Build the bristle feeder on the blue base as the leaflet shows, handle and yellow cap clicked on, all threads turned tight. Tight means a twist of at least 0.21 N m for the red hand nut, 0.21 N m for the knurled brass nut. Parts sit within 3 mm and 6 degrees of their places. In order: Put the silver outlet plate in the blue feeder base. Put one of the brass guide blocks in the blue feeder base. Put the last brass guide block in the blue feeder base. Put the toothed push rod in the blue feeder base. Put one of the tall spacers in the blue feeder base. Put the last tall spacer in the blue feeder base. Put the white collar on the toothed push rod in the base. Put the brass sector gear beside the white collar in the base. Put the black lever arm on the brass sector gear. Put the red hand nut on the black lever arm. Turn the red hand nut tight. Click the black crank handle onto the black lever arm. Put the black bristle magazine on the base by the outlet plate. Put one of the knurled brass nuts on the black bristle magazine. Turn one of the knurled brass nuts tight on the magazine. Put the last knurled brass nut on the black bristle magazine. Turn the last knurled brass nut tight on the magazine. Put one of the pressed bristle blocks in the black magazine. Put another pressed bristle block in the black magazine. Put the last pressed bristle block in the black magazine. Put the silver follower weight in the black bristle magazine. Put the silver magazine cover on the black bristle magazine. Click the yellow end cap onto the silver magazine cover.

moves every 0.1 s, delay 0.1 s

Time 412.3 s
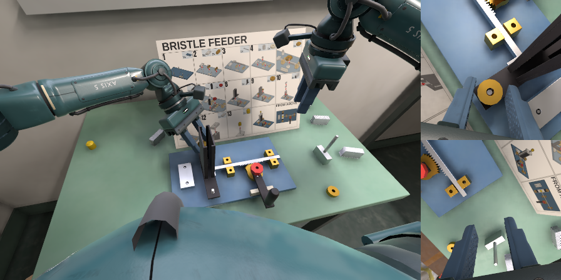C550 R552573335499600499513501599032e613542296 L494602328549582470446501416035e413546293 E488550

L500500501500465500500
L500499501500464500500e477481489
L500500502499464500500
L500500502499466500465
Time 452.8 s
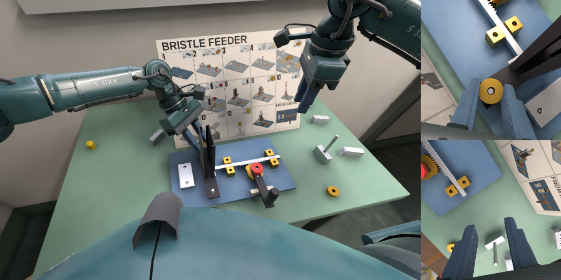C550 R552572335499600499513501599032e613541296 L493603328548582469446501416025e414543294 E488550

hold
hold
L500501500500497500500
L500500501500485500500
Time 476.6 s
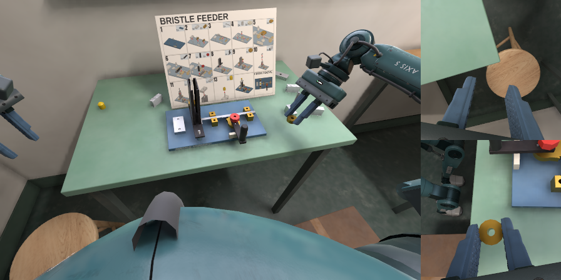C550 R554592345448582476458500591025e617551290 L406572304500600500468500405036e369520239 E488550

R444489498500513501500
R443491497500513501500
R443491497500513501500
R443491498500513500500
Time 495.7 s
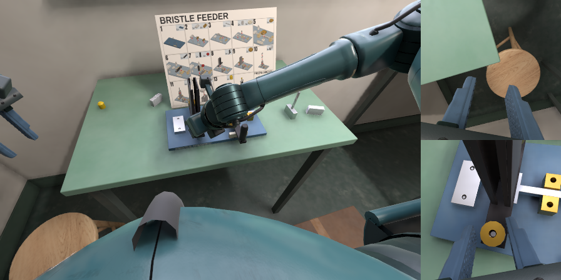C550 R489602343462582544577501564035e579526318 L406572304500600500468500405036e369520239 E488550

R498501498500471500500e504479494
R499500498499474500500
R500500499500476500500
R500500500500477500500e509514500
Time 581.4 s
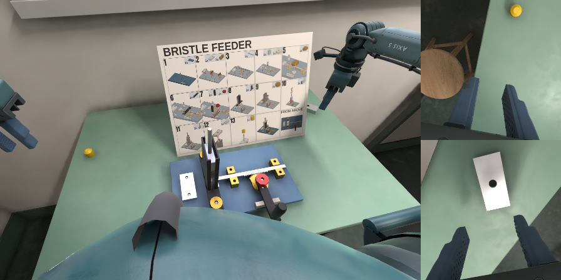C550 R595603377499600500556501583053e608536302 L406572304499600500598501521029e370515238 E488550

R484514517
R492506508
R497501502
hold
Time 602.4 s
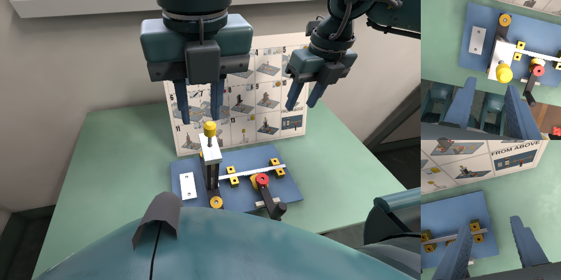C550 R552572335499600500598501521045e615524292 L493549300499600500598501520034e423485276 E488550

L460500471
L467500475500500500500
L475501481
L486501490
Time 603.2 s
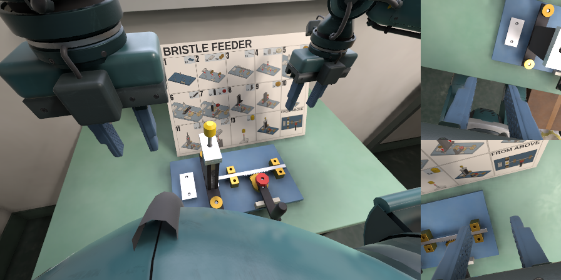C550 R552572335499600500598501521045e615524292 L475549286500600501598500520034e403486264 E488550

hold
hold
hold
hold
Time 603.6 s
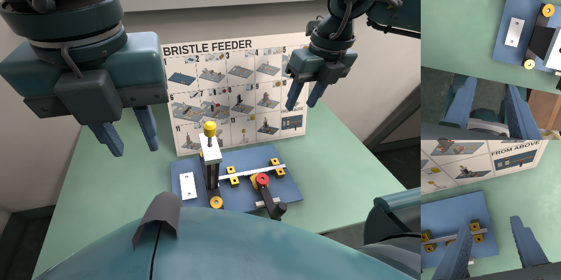C550 R552572335499600500598501521045e615524292 L475549286500600500598500520034e403486264 E488550

hold
hold
hold
hold
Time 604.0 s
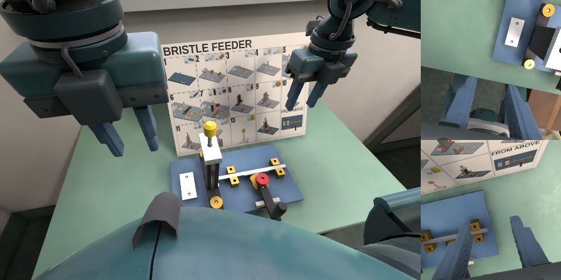C550 R552572335499600500598501521045e615524292 L475549286500600500598500520034e403486264 E488550

done
